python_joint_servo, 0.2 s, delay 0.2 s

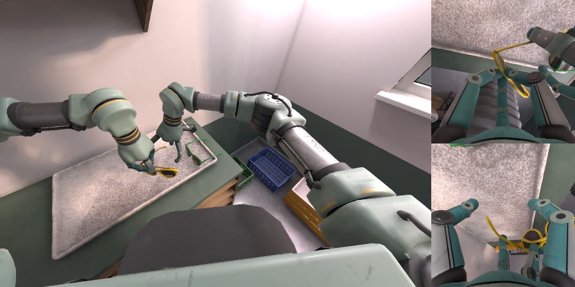R joints 84 0 -87 76 -112 88 61, 482 154 133, -10 33 -94, -97 18 17, 95, tips 0 -56 147, 48 28 147, -48 28 146. L joints 99 47 -98 128 -118 103 32, 387 196 170, 0 0 -100, 96 -29 -1, 1, tips 0 10 146, 5 -5 145, -6 -5 145. Torso joints 426. Base. Camera 105 -5 598, 65 -7 -76, -10 -99 0
right.servo_j([1.466, 0.003, -1.518, 1.332, -1.956, 1.544, 1.062])
right.gripper.move(0.095)
right.move_thumb(0.000, -0.056, 0.147)
right.move_index(0.048, 0.028, 0.147)
right.move_middle(-0.048, 0.028, 0.146)
left.servo_j([1.732, 0.814, -1.710, 2.243, -2.062, 1.801, 0.556])
left.gripper.move(0.001)
left.move_thumb(0.000, 0.010, 0.146)
left.move_index(0.005, -0.005, 0.145)
left.move_middle(-0.006, -0.005, 0.145)
torso.move(0.426)
base.move(0.000, 0.000, 0.000)

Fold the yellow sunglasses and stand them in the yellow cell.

right.servo_j([1.447, 0.166, -1.516, 1.700, -2.019, 1.537, 1.277])
right.gripper.move(0.096)
left.servo_j([1.732, 0.820, -1.711, 2.243, -2.062, 1.799, 0.553])
left.gripper.move(0.002)
left.move_thumb(0.000, -0.005, 0.137)
left.move_index(-0.010, 0.006, 0.133)
left.move_middle(0.009, 0.005, 0.134)
